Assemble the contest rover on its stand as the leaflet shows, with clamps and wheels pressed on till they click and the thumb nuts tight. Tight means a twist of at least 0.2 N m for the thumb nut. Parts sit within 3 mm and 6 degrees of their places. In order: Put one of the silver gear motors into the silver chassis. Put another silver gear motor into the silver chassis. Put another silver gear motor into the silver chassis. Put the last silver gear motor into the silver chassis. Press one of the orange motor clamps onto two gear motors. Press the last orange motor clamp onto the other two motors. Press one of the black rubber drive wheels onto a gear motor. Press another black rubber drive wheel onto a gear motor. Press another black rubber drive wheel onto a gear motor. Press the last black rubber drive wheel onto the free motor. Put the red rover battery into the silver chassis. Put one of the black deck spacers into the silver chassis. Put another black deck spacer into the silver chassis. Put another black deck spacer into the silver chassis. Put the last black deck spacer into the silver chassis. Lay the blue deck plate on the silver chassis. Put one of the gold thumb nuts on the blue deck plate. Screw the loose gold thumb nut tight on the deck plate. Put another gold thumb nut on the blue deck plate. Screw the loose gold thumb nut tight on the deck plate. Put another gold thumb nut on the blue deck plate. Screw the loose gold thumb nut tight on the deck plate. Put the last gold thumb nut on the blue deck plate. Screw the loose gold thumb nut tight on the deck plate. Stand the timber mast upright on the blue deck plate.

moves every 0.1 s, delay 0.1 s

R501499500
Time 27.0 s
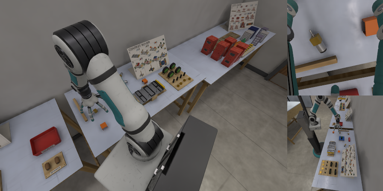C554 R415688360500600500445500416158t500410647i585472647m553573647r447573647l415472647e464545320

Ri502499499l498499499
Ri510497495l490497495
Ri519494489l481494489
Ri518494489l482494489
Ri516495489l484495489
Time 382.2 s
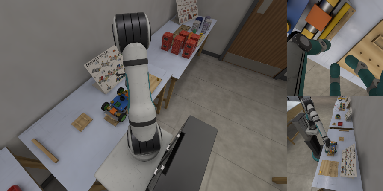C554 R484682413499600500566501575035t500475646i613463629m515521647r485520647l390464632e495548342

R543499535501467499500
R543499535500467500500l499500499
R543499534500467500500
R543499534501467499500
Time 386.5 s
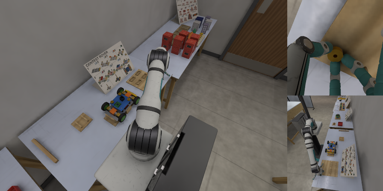C554 R535716456500600500440500580020t500481646i608465634m511515646r490514646l391465633e518597372

Rt500507497i494502504m496494497r503495497l506502505
Rt500509496i495502504m495493496r504495496l506502504
Ri494502504l504501503
R500498499i494502504r504495497l504501502
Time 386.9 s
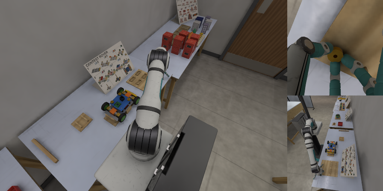C554 R535716456500600500440500580020t500481646i602467639m510515646r490513645l399467639e518597372

R500494499m494492496l505501503
R500489498t500509496i496501503r505494497
R500482498i496501502m494492495r505494496l505502503
R499477498t500510495i498500501
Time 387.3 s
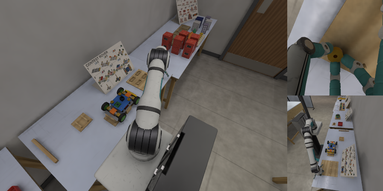C554 R535712456500600500440500580020t500481646i596469642m510515647r490514646l403469642e518594371

R496469495i501500499m494491495l504501502
R493462490i499500500r505494496l503501501
R489456486500499500500m494491495l503501501
R485454481500498501500t500512493i497501501m493490493r506493495l503501501
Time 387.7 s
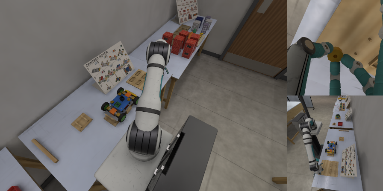C554 R532696453500600500440500580019t500481646i594469643m510515647r490513646l408470644e516580367

R480461475499497501500i497501502l503501501
R476471469499496500500i496501502
R470483463499495500500m493490494
R466491458499495500500t500511494i499501500
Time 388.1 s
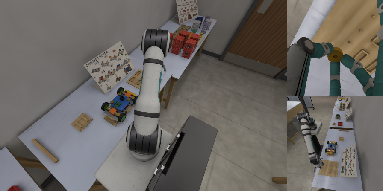C554 R522684440500600500435500576019t500482646i590470645m510515646r490513646l411471645e510563357

R463497455499495500500i499501500
R462499454499495500500
R463499454499495501500
R463499454499495501500
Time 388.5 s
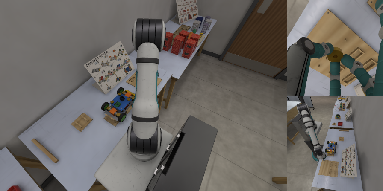C554 R506683420500600500430500571019t500482646i589471645m510515646r490514646l411471645e503551346

R463499454499495500500
R463499454499495500500
R463499454499495501500
R463499453499495501500
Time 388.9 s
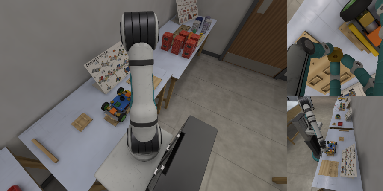C554 R489683401500600499425501566019t500482646i589471645m510515646r490514646l411471645e496543335

R463499454500495501500
R462499454500495500500
R463501455499495500500m492490494r506494496
R465503456499495501500
